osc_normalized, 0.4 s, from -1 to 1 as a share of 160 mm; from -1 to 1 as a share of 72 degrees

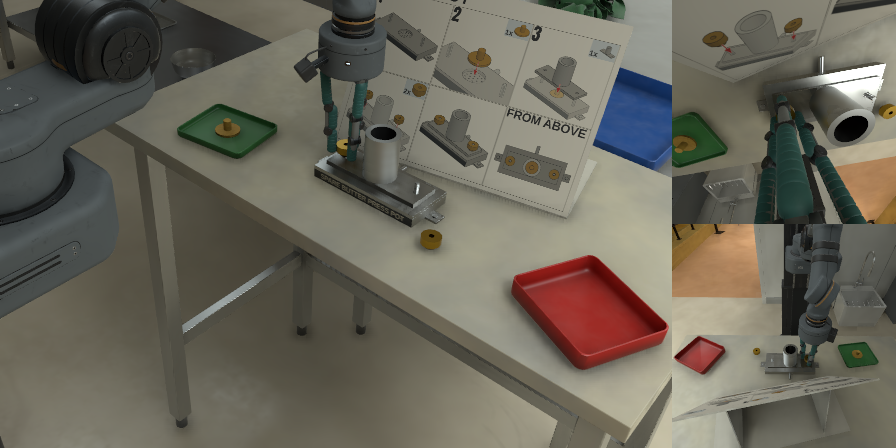R 620 -10 52, 0 0 -100, 55 -83 0, 30. Base. Camera -226 -688 722, 61 50 -61, 66 -75 4

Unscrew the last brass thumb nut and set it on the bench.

[0.000, 0.000, 0.011, 0.002, 0.000, 0.692, 1.00, 0.000, 0.000, 0.000]
